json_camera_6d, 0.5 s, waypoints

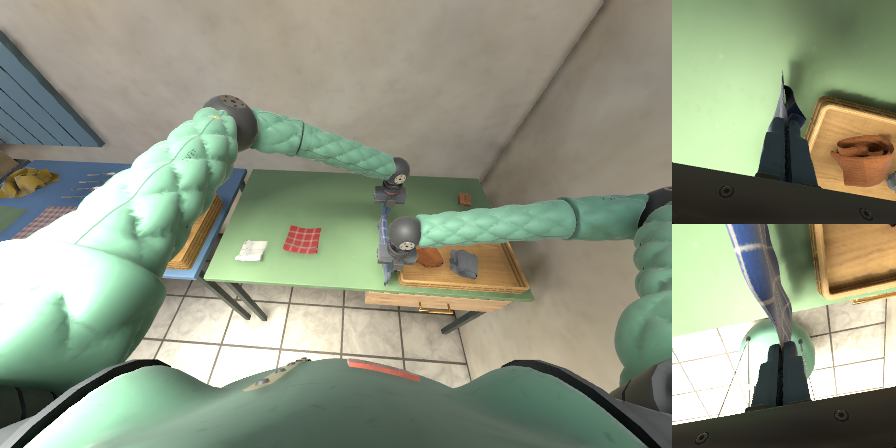R 184 150 756, 1 60 80, 100 4 -4, 2. L 200 -50 908, 0 61 80, 100 4 -3, 2. Base. Head 0 52. Camera 1666, 0 -61 -79
{"right": {"position": [0.184, 0.150, 0.756], "rotation": [0.052, -0.796, 0.603, 0.999, 0.037, -0.038], "gripper": 0.002}, "left": {"position": [0.200, -0.050, 0.908], "rotation": [0.055, -0.795, 0.604, 0.999, 0.043, -0.033], "gripper": 0.002}, "base": [0.000, 0.000, 0.000], "head": [0.001, 0.908]}

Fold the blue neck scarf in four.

{"right": {"position": [0.192, 0.169, 0.758], "rotation": [0.062, -0.790, 0.610, 0.998, 0.045, -0.043], "gripper": 0.000}, "left": {"position": [0.208, -0.031, 0.911], "rotation": [0.063, -0.794, 0.605, 0.998, 0.045, -0.045], "gripper": 0.000}, "base": [0.000, 0.000, 0.000], "head": [0.003, 0.908]}
